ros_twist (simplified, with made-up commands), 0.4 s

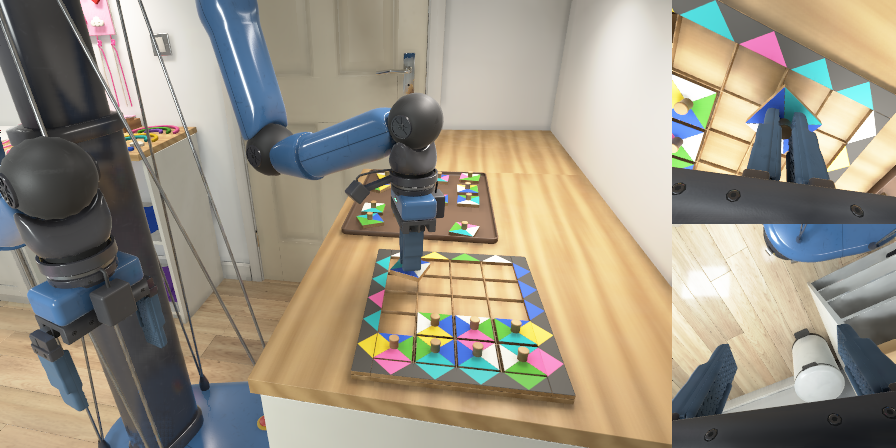R 258 -239 84, 0 0 -100, 0 100 0, 94. L 469 139 66, -1 1 -100, -54 84 1, 12. Base. Camera 672 -436 430, -46 77 -44, 87 48 -5

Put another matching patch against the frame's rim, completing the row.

right_twist: {linear: {x: 0.000, y: 0.000, z: 0.000}, angular: {x: 0.00, y: 0.00, z: 0.00}}
right_gripper: {position: 0.094}
left_twist: {linear: {x: 0.029, y: -0.189, z: -0.014}, angular: {x: 0.02, y: -0.01, z: 0.73}}
left_gripper: {position: 0.007}
cmd_vel: {linear: {x: 0.000, y: 0.000}, angular: {z: 0.000}}
